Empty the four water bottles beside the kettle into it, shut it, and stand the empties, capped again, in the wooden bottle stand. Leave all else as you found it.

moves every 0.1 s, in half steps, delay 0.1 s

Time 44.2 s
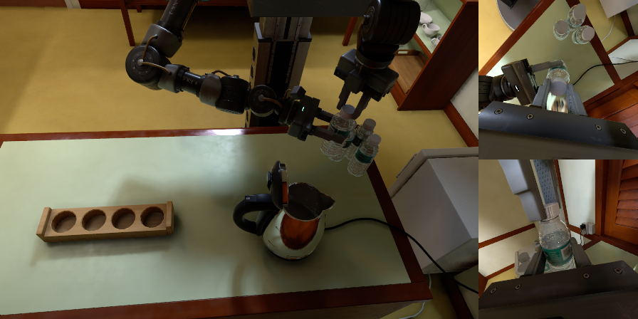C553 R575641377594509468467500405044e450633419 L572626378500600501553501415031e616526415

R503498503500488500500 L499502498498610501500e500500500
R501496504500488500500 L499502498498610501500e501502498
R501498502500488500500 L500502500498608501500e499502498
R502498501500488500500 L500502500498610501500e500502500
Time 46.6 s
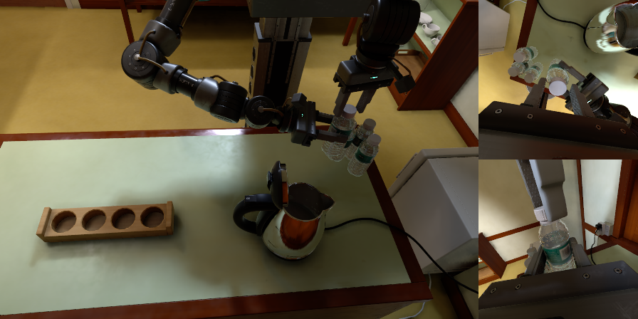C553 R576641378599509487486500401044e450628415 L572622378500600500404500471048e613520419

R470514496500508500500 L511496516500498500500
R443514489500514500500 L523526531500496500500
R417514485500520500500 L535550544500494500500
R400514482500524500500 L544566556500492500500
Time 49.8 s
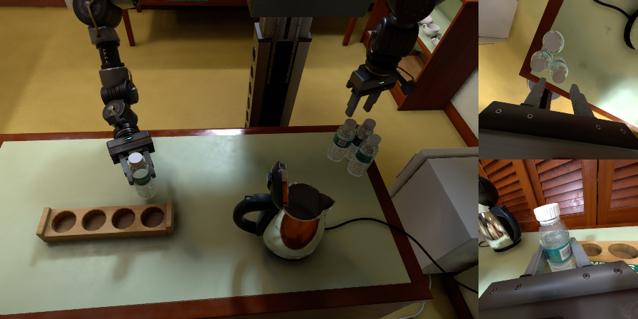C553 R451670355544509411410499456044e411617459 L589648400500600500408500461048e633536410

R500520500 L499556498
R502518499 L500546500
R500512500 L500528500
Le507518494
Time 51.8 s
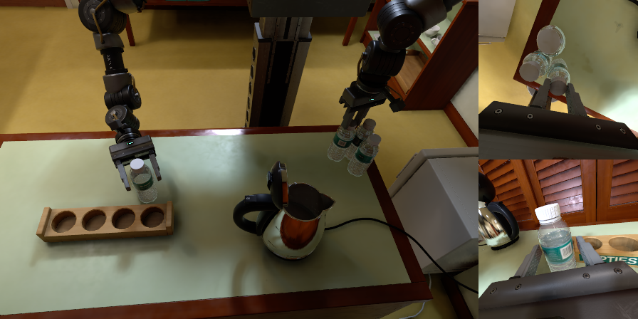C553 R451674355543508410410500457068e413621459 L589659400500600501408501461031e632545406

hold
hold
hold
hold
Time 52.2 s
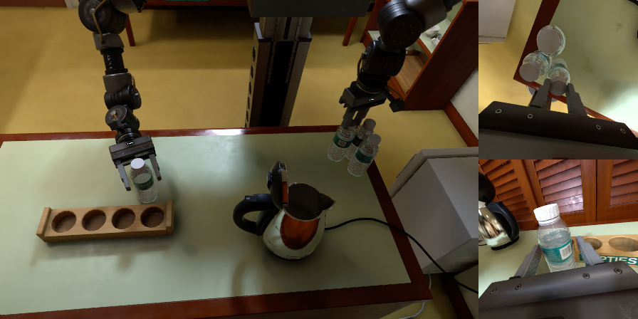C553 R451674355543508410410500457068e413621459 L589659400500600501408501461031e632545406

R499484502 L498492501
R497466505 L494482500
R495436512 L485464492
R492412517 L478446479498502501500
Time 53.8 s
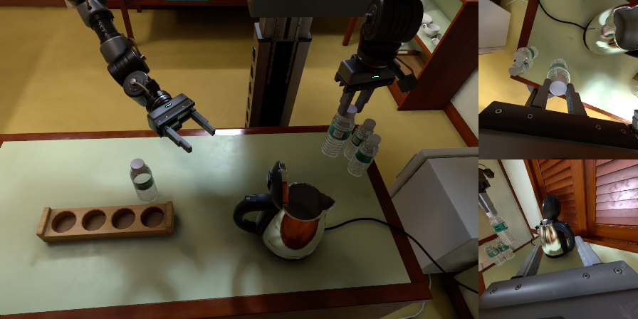C553 R495641367578508438438500422064e408605453 L572624378500600500405500469031e617527414

R613494521500468500500
R613494521500468500500
R613492521500466500500
R612492521501466502500
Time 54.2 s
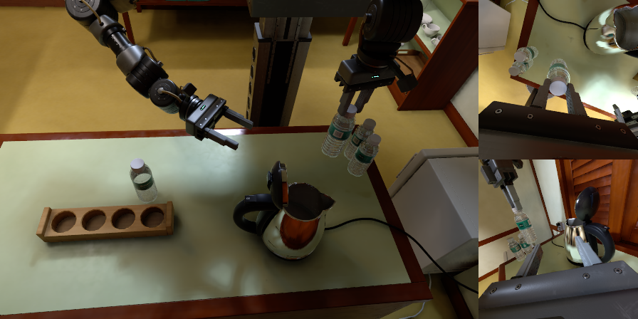C553 R519640371591508459458500409064e416614442 L572624378500600500405500469031e617527414

R612494521501468502500e555526429
R612494521500468500500
R607492520500468500500
R598494519500470500500
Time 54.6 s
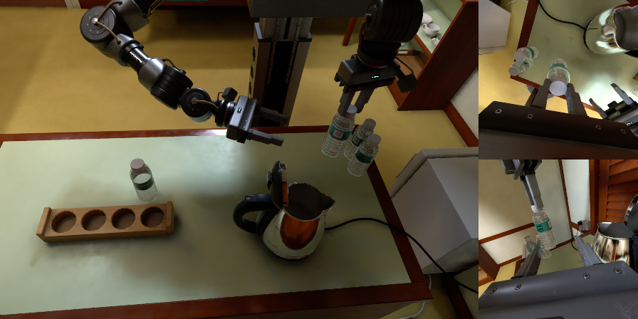C553 R546639376598508484484500401064e429620427 L572624378500600500405500469031e617527414

R576494514500478500500
R548496510500486500500
R520498505 L501498502
R505500505
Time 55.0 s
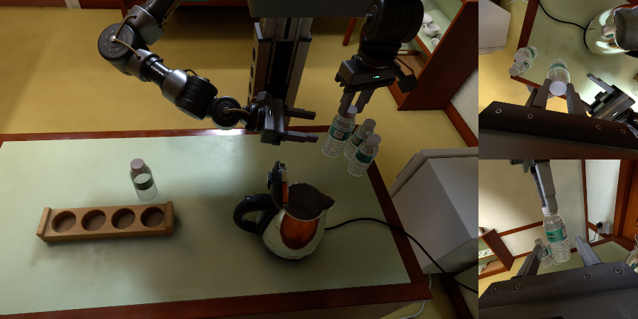C553 R558638378600508496496500400064e438622420 L572624378500600500405500469031e617527414

hold
hold
hold
R513500501
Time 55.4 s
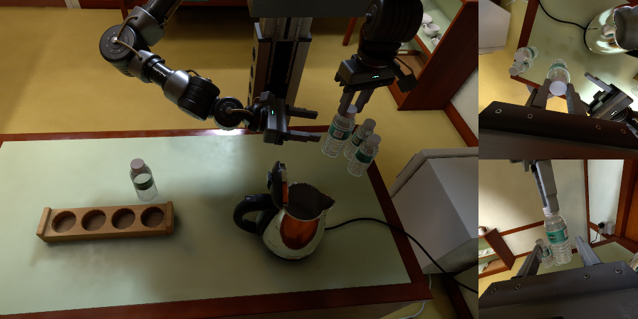C553 R558638378600508496496500400064e437622420 L572624378500600500405500469031e617527414

R527502501501498502500
R546504500
R560506500
R562508500
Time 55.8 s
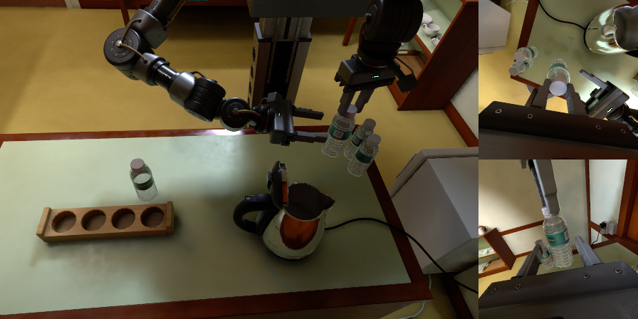C553 R565639378600509497497500400064e444624416 L572624378500600500405500469031e617527414

R556504499
R539502500
R523502502
R511502501
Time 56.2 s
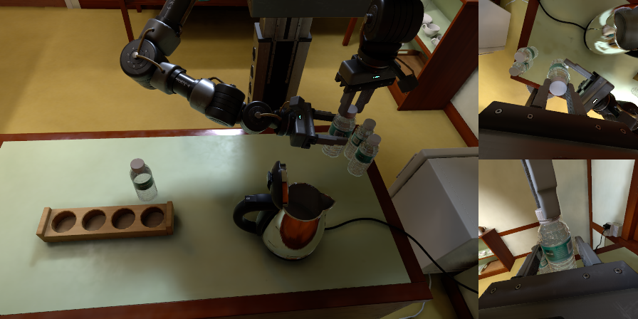C553 R575640378600509497497500400064e451627413 L572624378500600500405500469031e617527414

hold
hold
R500498500500500500496
hold
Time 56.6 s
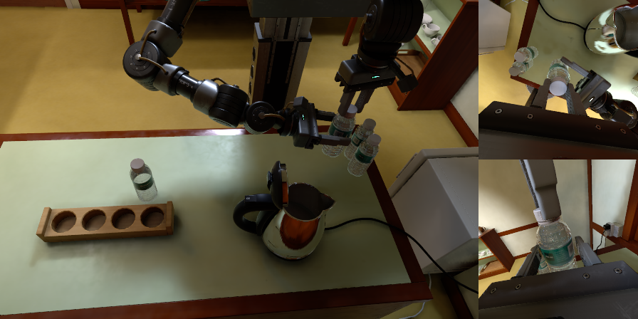C553 R576640378600509497497500400064e452627413 L572624378500600500405500469031e617527414

R500500500500500500496
R501500502500500500496
R501500502500500500496
R500500500498500501496
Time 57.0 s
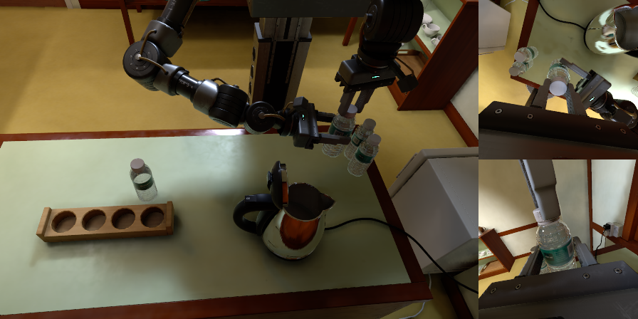C553 R576640378600509497497500400054e452627413 L572624378500600500405500469031e617527414

R500500500498500501496
R500500500500500500500
R500498500500500500496
hold
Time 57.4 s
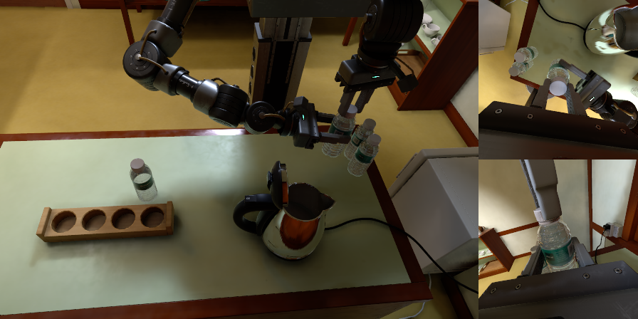C553 R576640378600509497497500400049e452627413 L572624378500600500405500469031e617527414

R500500500500500500496
hold
R501500502500500500496
hold
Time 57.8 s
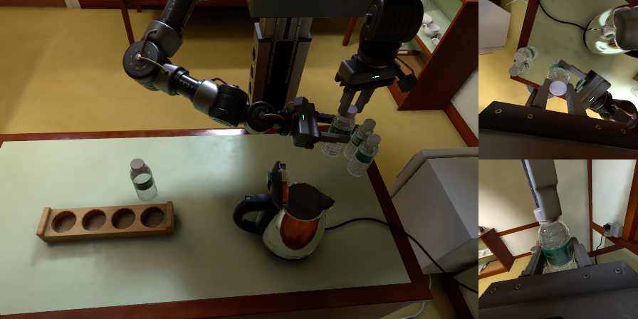C553 R576640378600509497497500400048e452627413 L572624378500600500405500469031e617527414

R500498500500500500506
hold
R500500500500500500506
hold
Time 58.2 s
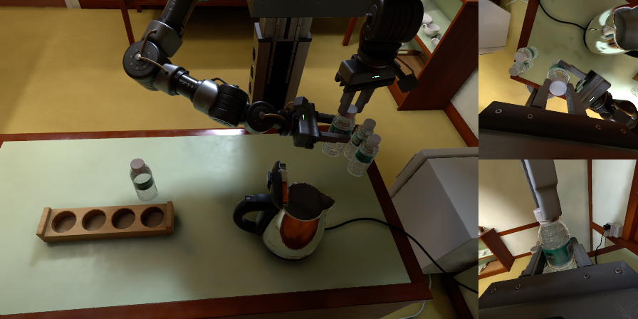C553 R576640378600509497497500400047e452627413 L572624378500600500405500469031e617527414

hold
L501498502500486500500
L501498502500470500500
L500498500501456502500
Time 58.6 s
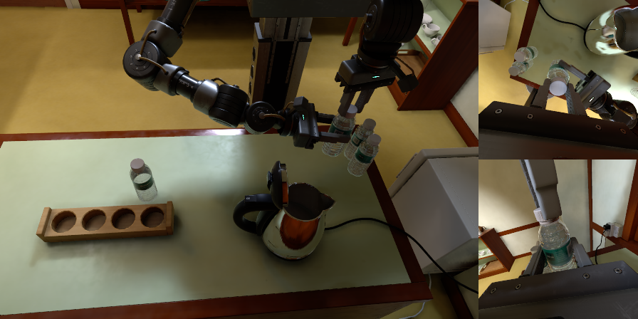C553 R576640378600509497497500400046e452627413 L572624378500600500408500460031e618528414

R502498499500502500506 L500498500502452501500e505504496
L500498500500466500500
R500498500 L501498502500482500500
L499498502500494500500
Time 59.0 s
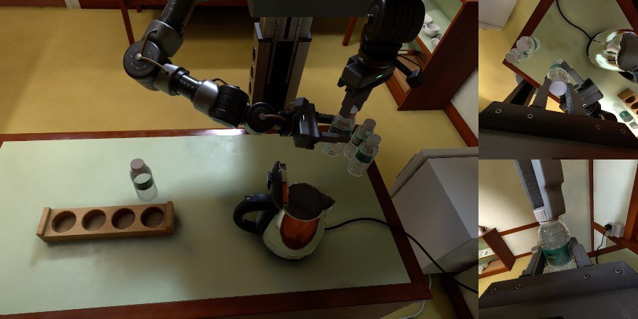C553 R576640378600509498498500400046e452626412 L572624378500600500419500441031e618528413

R500500500500502500506
hold
hold
hold
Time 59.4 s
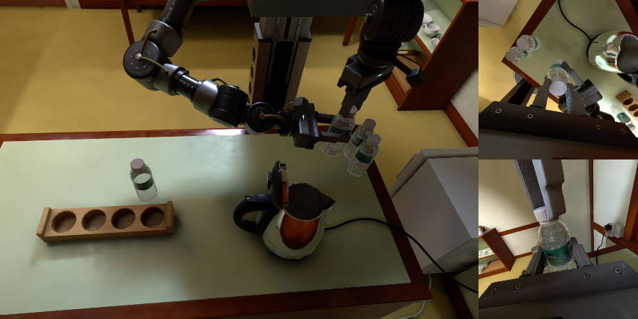C553 R576640378600509498498500400046e452627412 L572624378500600500420500440031e618528413

R500498500500508500500 L501498502500470500500
R499498498500512500500 L501498502500440500500
R499500498500516500500 L500498500500414500500
R501500498500518500500 L500498500500400500500
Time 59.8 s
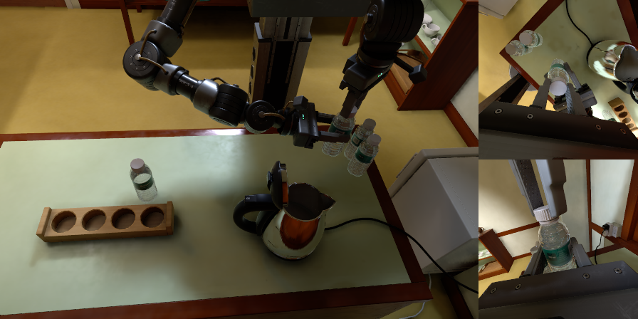C553 R576640377599509491491500400046e451628414 L572624378500600500447500415031e620531412

R499500498500518500500 L500498500500392500500
R499500498500516500500 L500498500500390500500
R500500500500516500500 L501498502500392500500
R500500500500516500500 L501500502499390498500
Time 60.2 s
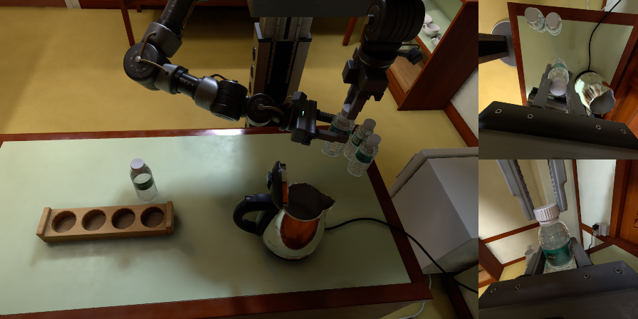C553 R576640377597509479478500402046e450632418 L572624378499600501524501403031e623536409

R499500498498516501500 L500498500499392498500e499510496
R499500498498516501500 L500498500499392498500e498502499
R500500500500518500500 L500498500499392498500e496496501
R500500500500518500500 L501498502500390500500e498498501
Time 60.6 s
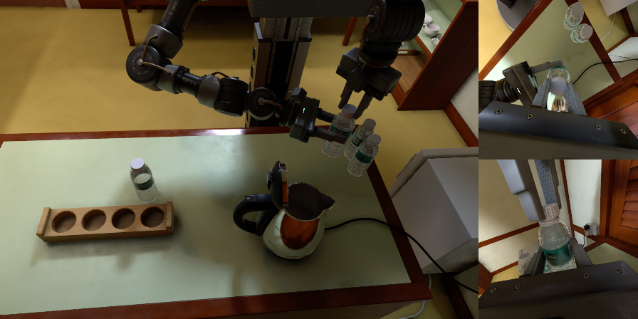C553 R576640376594509466466501406046e451635421 L572624378500600500586501449031e623538409

R500500500498516501500 L500498500500390500500e497494503
R498500499498516501500 L500498500499390498500
R498498499498516501500 L500498500501392498500e496498501
R498500499498518501500 L500498500502390499500e498498501
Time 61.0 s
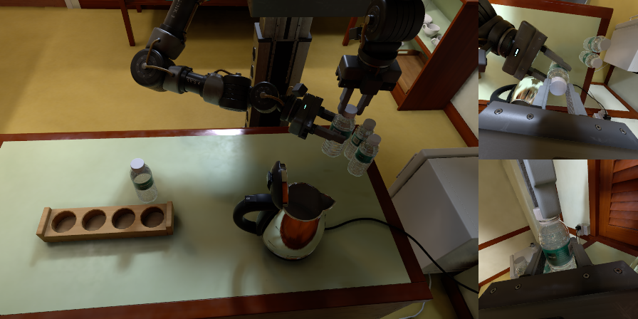C553 R575640376590509457456501410046e453640424 L572624378500600500599500517031e623538409

R500498500498518501500 L502498501499390498500e497492503
R500500500498516501500 L502500501499392498500e498500501
R498498501498516501500 L502498501502390499500e498498501
R498500499498518501500 L502498499502388499500e498502499
